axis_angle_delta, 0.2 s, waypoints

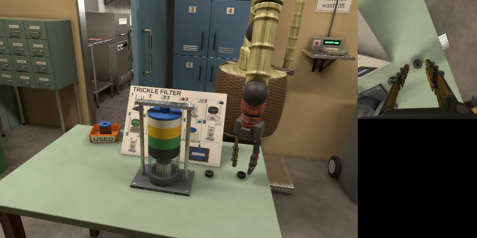R 544 -114 59, -1 0 -100, 53 85 -1, 50. Camera 1337 -331 572, -92 -3 -40, -5 100 4

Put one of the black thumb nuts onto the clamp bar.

position: 0.0 0.0 -0.9
